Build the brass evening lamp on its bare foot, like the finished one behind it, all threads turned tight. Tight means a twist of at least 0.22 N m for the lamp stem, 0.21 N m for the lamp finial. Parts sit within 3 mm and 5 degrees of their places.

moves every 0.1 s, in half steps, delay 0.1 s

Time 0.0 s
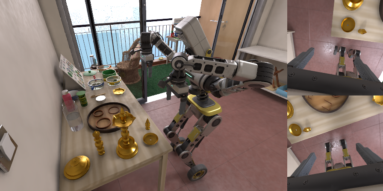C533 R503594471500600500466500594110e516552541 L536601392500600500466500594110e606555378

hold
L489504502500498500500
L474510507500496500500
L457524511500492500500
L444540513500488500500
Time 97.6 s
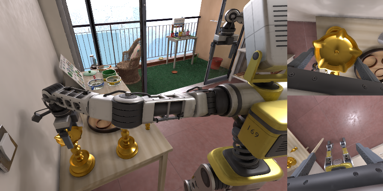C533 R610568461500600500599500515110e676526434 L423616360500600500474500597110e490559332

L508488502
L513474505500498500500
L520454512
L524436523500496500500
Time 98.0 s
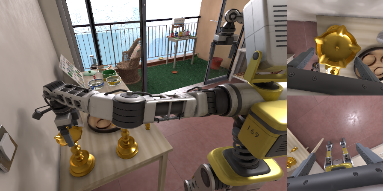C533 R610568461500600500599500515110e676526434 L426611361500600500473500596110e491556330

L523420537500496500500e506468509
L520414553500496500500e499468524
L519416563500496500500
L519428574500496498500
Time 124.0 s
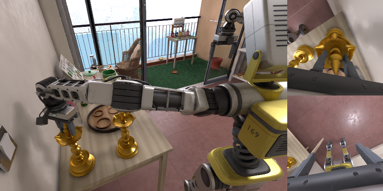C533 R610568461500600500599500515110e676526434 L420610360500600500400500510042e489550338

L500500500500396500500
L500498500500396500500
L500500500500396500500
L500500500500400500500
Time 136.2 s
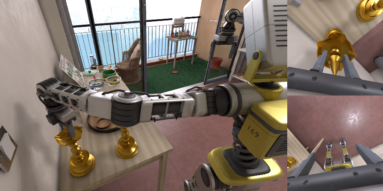C533 R610568461500600500599500515110e676526434 L420611360499600500590500456042e488559334

L500500500500396500500
L500498498500396500500e502490502
L500500498500394500500
L500500500500394500500
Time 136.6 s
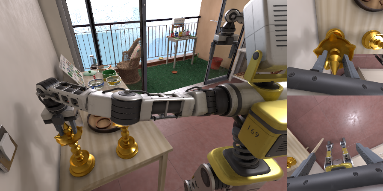C533 R610567461500600500599500515110e676526434 L420611360500600500595500531042e488558335

L500500500502394500500
L500500500502394500500e501488504
L500500500500394500500
L500500502500396500500
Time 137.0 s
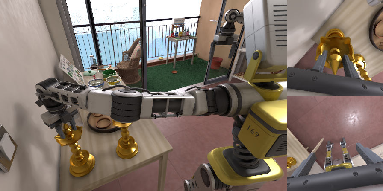C533 R610568461500600500599500514110e676526434 L420611359500600500536500593042e489555336

L500500502500396500500
L500500498500394500500
L500498500502394500500
L500500500502394500500e501484506
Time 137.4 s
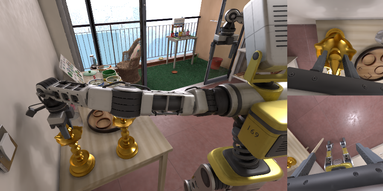C533 R610567461500600500599500515110e676526434 L420611360500600500470500595042e489554336

L500500500500394500500
L500500500500394500500
L500500500500396500500
L500500500500396500500
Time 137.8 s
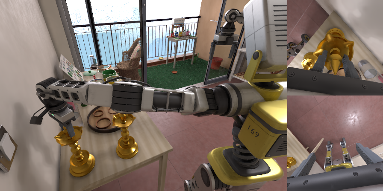C533 R610568461500600500599500515110e676526434 L420611360500600500407500538042e489551338

L500500500500394500500
L500500500500394500500
L500500500502394500500e502484511
L500500500502396500500
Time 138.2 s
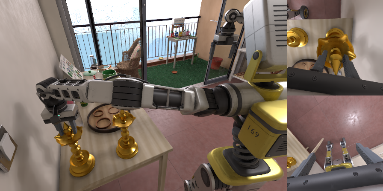C533 R610568461500600500599500515110e676526434 L420611360500600500407500462042e490548340

L500498500500402500500
L500500500500414500500
L500500500500446500500
hold
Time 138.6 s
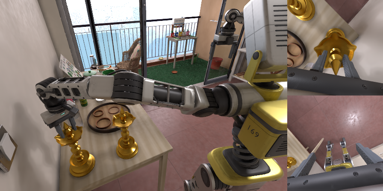C533 R610568461500600500599500515110e676526434 L420611360500600500451500413042e490546342

hold
L500500500500500500500
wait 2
L500500500500520500460
L500500500500544500460
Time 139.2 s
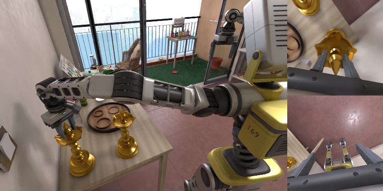C533 R610568461500600500599500515110e676526434 L420611360500600500453500412042e490547341

L500500500500570500460
L500500500500592500500
L500502500500602500500e499508494
L502502502500604500469
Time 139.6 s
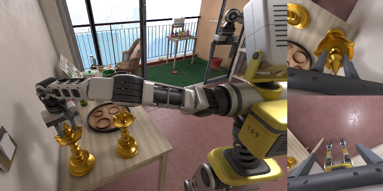C533 R610568461500600500599500515110e676526434 L420611359500600500413500450031e490549340

L502502502500606500500
L502502502500606500500
L502502502500606500500
L502502502500606500500
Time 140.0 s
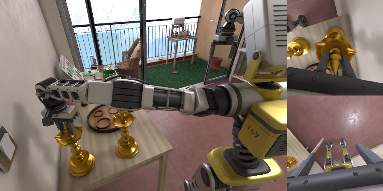C533 R610567461500600500599500515110e676526434 L420611360500600500401500516031e489551338

L502502502500604500500
L502502502500604500500
L502502502500606500500e498506498
L502502502500606500500
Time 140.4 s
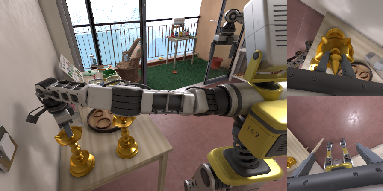C533 R610568461500600500599500515110e676526434 L420611360500600500448500585031e489554337

L502502502500606500500
L502502502500606500500
L502502502500606500500
L502502502500604500500
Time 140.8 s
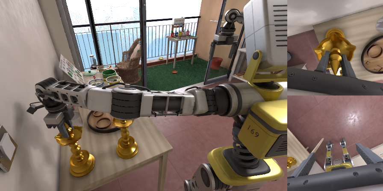C533 R610568461500600500599500515110e676526434 L420611360500600500513500599031e489555336

L502502502500604500500
L502502502500606500500
L502502502500606500500e503504496
L502502502500604500500
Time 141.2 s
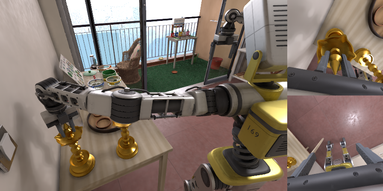C533 R610567461500600500599500515110e676526434 L420611360500600500584500554031e488558335

L502502502500600500500
L502502502500588500500
L502502502500554500500
L502502502500520500500
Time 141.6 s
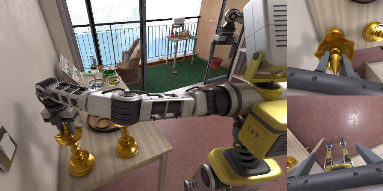C533 R610567461500600500599500515110e676526434 L420611360500600500600500490031e488559335

hold
hold
L500500500
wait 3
L502502502500480500511
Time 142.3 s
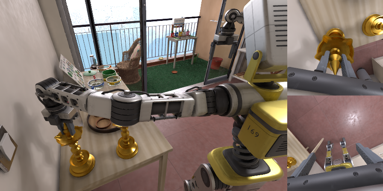C533 R610568461500600500599500515110e676526434 L420611360500600500599500486031e488559335

L502502502500458500500
L500502502500428500500
L500500498500404502500
L500500498500392500500
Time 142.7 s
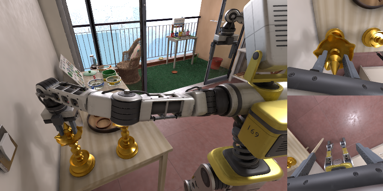C533 R610568461500600500599500515110e676526434 L420611360500600500594500535042e488558335

L500500498500390500500
L500500502500390500500
L500500502500392500500
L500498500500398500500e503486505
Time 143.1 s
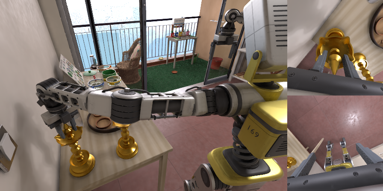C533 R610568461500600500599500515110e676526434 L420611360500600500540500592042e488557335

L500500500500412500500
L500500500500446500500
hold
hold
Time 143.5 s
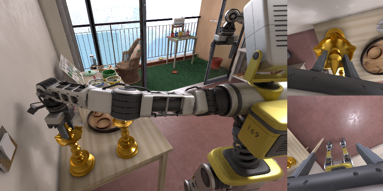C533 R610568461500600500599500515110e676526434 L420611360500600500499500600042e489556336

hold
L500500500500520500460
L500500500500540500460
L500500502502558500469
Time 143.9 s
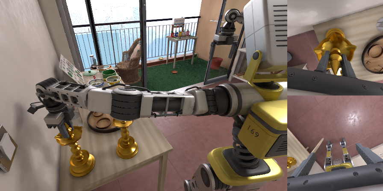C533 R610567461500600500599500515110e676526434 L420611359500600500513500599031e489556336

L500500502500568500500
L500500502500568500500
L500502502500562500500
L500502502500550500500
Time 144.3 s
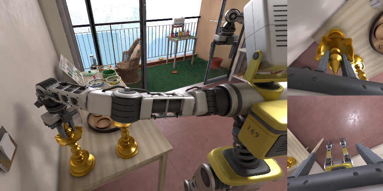C533 R610567461500600500599500515110e676526434 L420611359500600500557500582031e488557335

L500504502500538500500
L500504502500534500500
L500506502500534500500
L500506502500534500500
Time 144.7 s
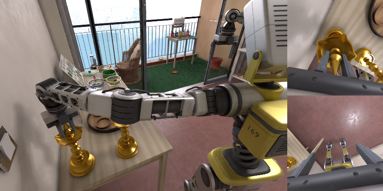C533 R610567461500600500599500515110e676526434 L420611359500600500575500566031e488558335

L502506502500532500500
L502506502500532500500
L502506502500534500500
L502506502500534500500
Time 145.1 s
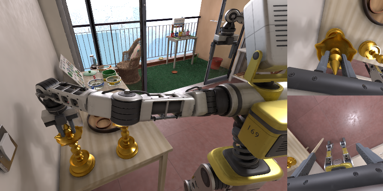C533 R610568461500600500599500515110e676526434 L420611359500600500589500546031e488559335

L502506502500532500500
L502506502500532500500
L502506502500532500500
L502506502500524500500
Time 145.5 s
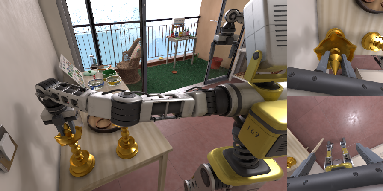C533 R610568461500600500599500515110e676526434 L420611359500600500598500521031e488559335

L502506502500516500500
L502506502500512500500
L502506502500510500500
L502506502500510500500
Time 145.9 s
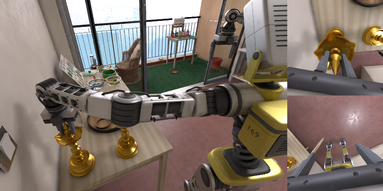C533 R610568461500600500599500515110e676526434 L420611359500600500599500511031e488559335

L502506502500512500500
L502506502500520500500
L502506502500528500500
L502506502500532500500
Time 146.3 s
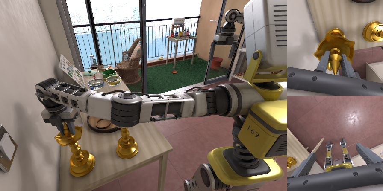C533 R610568461500600500599500515110e676526434 L420611359500600500600500497031e488560334

L502506502500534500500
L502506502500526500500
L502506502500518500500
L500500500500492500500
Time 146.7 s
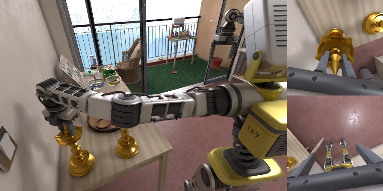C533 R610568461500600500599500515110e676526434 L420611359499600500598501480031e488560334

hold
hold
hold
hold
L500502500500516500500
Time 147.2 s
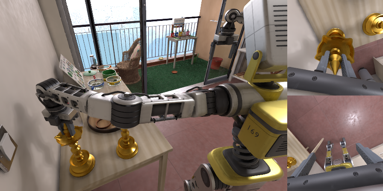C533 R610567461500600500599500515110e676526434 L420611359499600500599501484031e488560334

L500502500500534500500
L500504500500542500500
L500504502500538500500
L500504502500524500500
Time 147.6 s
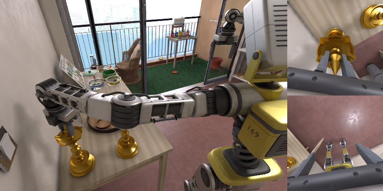C533 R610567461500600500599500515110e676526434 L420611359499600501593501463031e488561334

hold
hold
L500504502500504500540
L500504502500504500540
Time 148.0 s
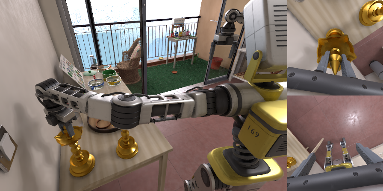C533 R610568461500600500599500515110e676526434 L420611359500600501591501458032e488561334

L500504502500504500540
L500500500500502500527
hold
L500500498
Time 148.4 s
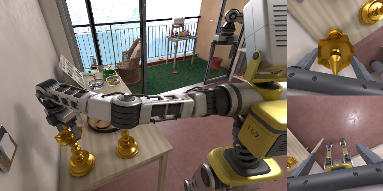C533 R610567461500600500599500515110e676526434 L420612360500600501590500457090e488561334

L500498500
L500482500
L504462501
L516442499
L531428500
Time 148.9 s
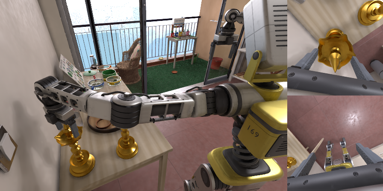C533 R610568461500600500599500515110e676526434 L421606360500600501590500457090e489559334

L549424502
L565428503
L577436504e542462454
L583446503e552450456
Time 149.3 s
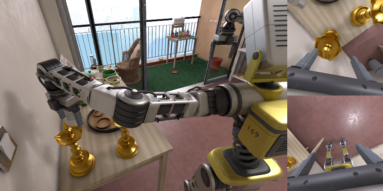C533 R610568461500600500599500515110e676526434 L432590360499600500590501457090e496551326

L583460503e551458460
L577474504500500498500e545476462
L558494504
L540508502
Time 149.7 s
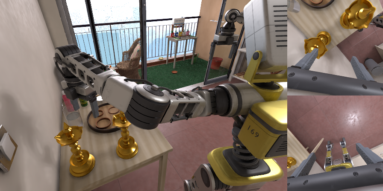C533 R610567461500600500599500515110e676526434 L449583361499600500590501456090e506545317

L520510502
L508504502
hold
hold
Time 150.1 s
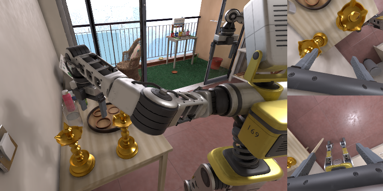C533 R610568461500600500599500515110e676526434 L453584361500600500590500457090e507546316

hold
hold
hold
hold
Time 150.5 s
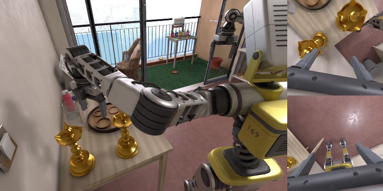C533 R610568461500600500599500515110e676526434 L453584361500600500590500457090e507546316

hold
hold
hold
hold
